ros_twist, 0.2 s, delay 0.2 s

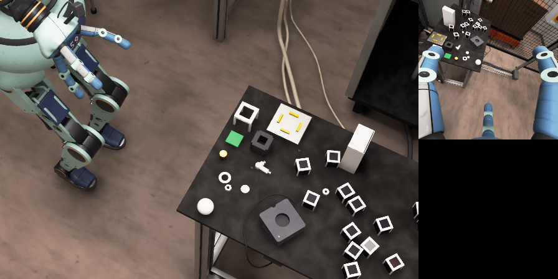R 324 -211 391, 86 -7 -51, -12 -99 -8, 142, tips 0 -82 147, 71 41 147, -71 41 147. Base. Camera 842 -781 1594, -19 40 -90, 89 46 2

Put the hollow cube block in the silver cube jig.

twist: {linear: {x: 0.000, y: 0.000, z: 0.000}, angular: {x: 0.00, y: 0.00, z: 0.00}}
gripper: {position: 0.142}
thumb: {thumb_x: 0.000, thumb_y: 0.000, thumb_z: 0.000}
index: {index_x: 0.000, index_y: 0.000, index_z: 0.000}
middle: {middle_x: 0.000, middle_y: 0.000, middle_z: 0.000}
cmd_vel: {linear: {x: 0.007, y: -0.010}, angular: {z: 0.00}}
